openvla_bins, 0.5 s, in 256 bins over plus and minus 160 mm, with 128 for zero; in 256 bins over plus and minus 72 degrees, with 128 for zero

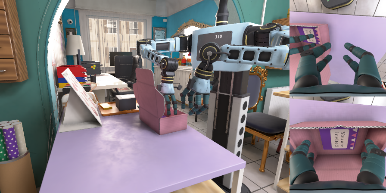R 97 63 835, -8 98 19, 42 20 -88, 112, tips 18 -72 127, 19 71 128, -19 71 128, -19 -73 127. L 182 47 654, -18 89 42, 39 45 -80, 31, tips 19 23 131, 19 -23 131, -19 -23 132, -19 23 131. Base. Camera 1130, -1 -97 -23

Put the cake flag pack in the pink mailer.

98 61 158 128 127 128 255 128 127 127 128 129 127 128 129 128 128 127 128 128 128 128 128 128 128 70 128 128 128 128 128 128 128 128 128 128 128 128 128 128 128
